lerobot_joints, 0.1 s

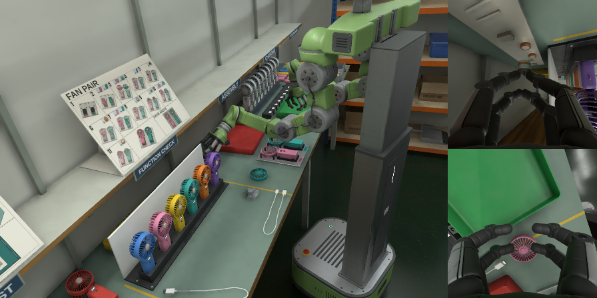R joints 6 -17 69 57 119 141 -55, 481 -265 81, -1 -11 -99, -99 14 0, 28, tips 18 -22 130, 18 22 130, -18 22 131, -18 -21 130. L joints 2 -9 55 48 -27 -102 23, 537 422 99, 12 85 -52, -99 13 0, 7, tips 18 12 146, 18 -11 146, -18 -5 146, -18 5 146. Torso joints 713. Base. Camera -535 1221 913, 65 -56 -51, -70 -71 -10
{"right_j1.pos": 5.8, "right_j2.pos": -17.3, "right_j3.pos": 69.4, "right_j4.pos": 57.3, "right_j5.pos": 118.8, "right_j6.pos": 141.0, "right_j7.pos": -54.9, "right_grip.pos": 22, "right_thumb_x.pos": 18.2, "right_thumb_y.pos": -21.8, "right_thumb_z.pos": 130.1, "right_index_x.pos": 18.4, "right_index_y.pos": 22.1, "right_index_z.pos": 130.3, "right_middle_x.pos": -18.4, "right_middle_y.pos": 21.7, "right_middle_z.pos": 130.6, "right_ring_x.pos": -18.4, "right_ring_y.pos": -21.4, "right_ring_z.pos": 130.3, "left_j1.pos": 1.6, "left_j2.pos": -9.1, "left_j3.pos": 55.2, "left_j4.pos": 48.4, "left_j5.pos": -26.6, "left_j6.pos": -101.6, "left_j7.pos": 23.0, "left_grip.pos": 6, "left_thumb_x.pos": 18.3, "left_thumb_y.pos": 12.3, "left_thumb_z.pos": 146.2, "left_index_x.pos": 18.4, "left_index_y.pos": -11.0, "left_index_z.pos": 145.9, "left_middle_x.pos": -18.4, "left_middle_y.pos": -5.5, "left_middle_z.pos": 146.0, "left_ring_x.pos": -18.4, "left_ring_y.pos": 5.4, "left_ring_z.pos": 145.8, "t1.pos": 713.3, "forward.pos": 0.0, "left.pos": 0.0, "turn_left.pos": 0.0}

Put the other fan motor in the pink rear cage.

{"right_j1.pos": 5.8, "right_j2.pos": -16.9, "right_j3.pos": 69.0, "right_j4.pos": 57.1, "right_j5.pos": 119.0, "right_j6.pos": 140.8, "right_j7.pos": -54.7, "right_grip.pos": 22, "right_thumb_x.pos": 18.2, "right_thumb_y.pos": -21.6, "right_thumb_z.pos": 130.0, "right_index_x.pos": 18.4, "right_index_y.pos": 21.8, "right_index_z.pos": 130.1, "right_middle_x.pos": -18.4, "right_middle_y.pos": 21.8, "right_middle_z.pos": 130.5, "right_ring_x.pos": -18.4, "right_ring_y.pos": -21.5, "right_ring_z.pos": 130.2, "left_j1.pos": -3.6, "left_j2.pos": -15.8, "left_j3.pos": 63.6, "left_j4.pos": 53.7, "left_j5.pos": -12.1, "left_j6.pos": -111.7, "left_j7.pos": 22.7, "left_grip.pos": 0, "left_thumb_x.pos": 18.3, "left_thumb_y.pos": 1.9, "left_thumb_z.pos": 141.6, "left_index_x.pos": 18.4, "left_index_y.pos": 5.5, "left_index_z.pos": 138.3, "left_middle_x.pos": -18.4, "left_middle_y.pos": 10.9, "left_middle_z.pos": 137.5, "left_ring_x.pos": -18.4, "left_ring_y.pos": -10.9, "left_ring_z.pos": 137.4, "t1.pos": 713.3, "forward.pos": 0.0, "left.pos": 0.1, "turn_left.pos": 0.0}
